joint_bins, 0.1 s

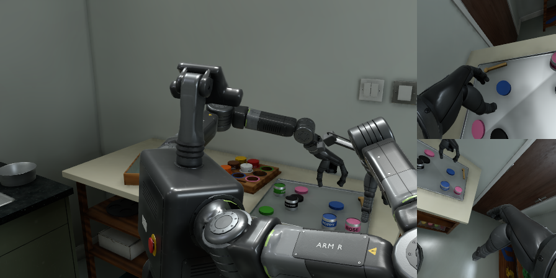R joints 120 60 -82 124 -90 81 -133, 417 -187 231, 0 0 -100, 94 34 0, 96, tips 15 -12 123, 21 106 124, 4 106 125, -13 107 122, -28 104 102. L joints 115 43 -115 84 88 -47 31, 627 232 89, -1 0 -100, -97 24 1, 58, tips 15 -10 125, 23 -83 125, 7 -84 126, -10 -40 66, -21 -39 60. Torso joints 238. Base. Camera -221 -781 646, 34 89 -29, 93 -36 -1

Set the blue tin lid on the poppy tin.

128 128 128 128 128 128 128 255 128 128 128 128 128 128 128 128 128 128 128 128 128 128 128 126 124 129 126 126 129 131 155 128 128 128 128 128 128 128 128 128 128 128 128 128 128 128 128 128 128 128
